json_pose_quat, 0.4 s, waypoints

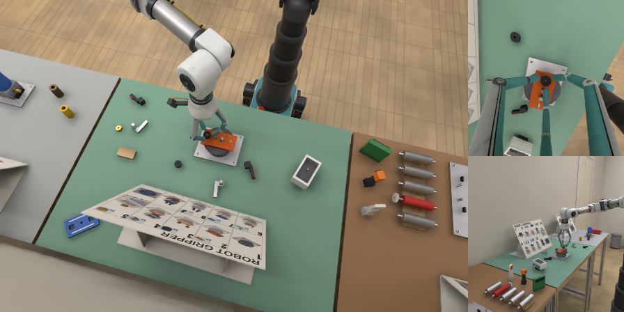R 547 -174 85, 0 0 -100, -97 24 0, 30, tips 0 -21 199, 18 11 199, -19 11 200. Base. Camera 924 12 875, -38 -9 -92, -29 96 2
{"arm": {"position": [0.547, -0.174, 0.085], "rotation": [0.001, 0.618, -0.786, 0.001], "gripper": 0.030, "thumb": [0.000, -0.021, 0.199], "index": [0.018, 0.011, 0.199], "middle": [-0.019, 0.011, 0.200]}, "base": [0.000, 0.000, 0.000]}

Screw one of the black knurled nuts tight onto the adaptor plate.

{"arm": {"position": [0.547, -0.174, 0.080], "rotation": [0.000, 0.906, -0.423, 0.000], "gripper": 0.029, "index": [0.018, 0.010, 0.199], "middle": [-0.019, 0.011, 0.199]}}
